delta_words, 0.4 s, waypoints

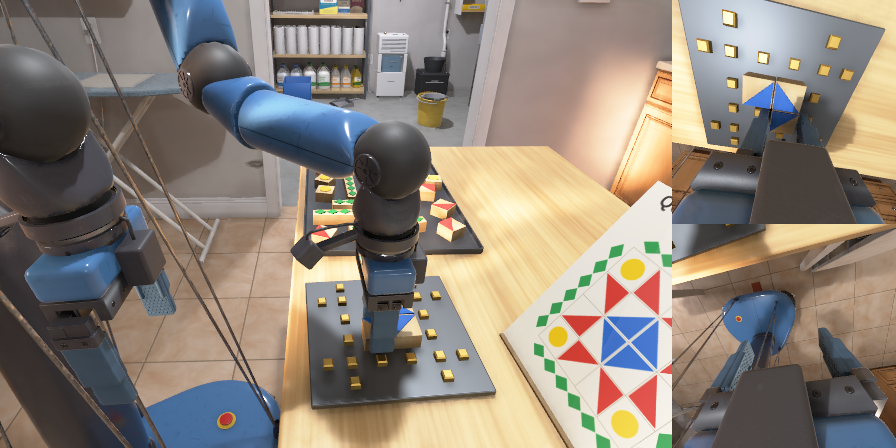R -182 298 271, 10 99 0, 2 0 -100, 94. L 57 375 369, 1 100 0, 10 0 -100, 42. Base. Camera 406, 1 52 85, 100 -1 0

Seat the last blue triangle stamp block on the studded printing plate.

R right 1 L up 30 away 7 B500500500
